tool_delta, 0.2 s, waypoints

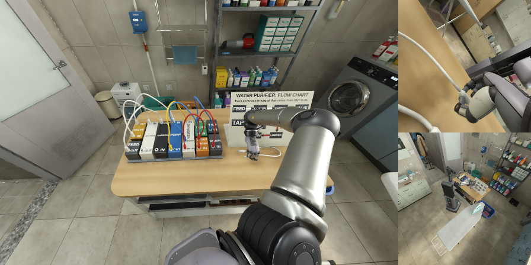R 256 582 357, -7 99 -9, 11 -9 -99, 2, tips 14 28 90, 16 48 92, 6 38 53, -8 36 47. Base. Head -28 48. Camera 1384, 0 74 67, 100 0 0

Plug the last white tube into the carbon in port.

R518510483495521490498t502516491i503484489m500500500r500500500 B500500500 E501500
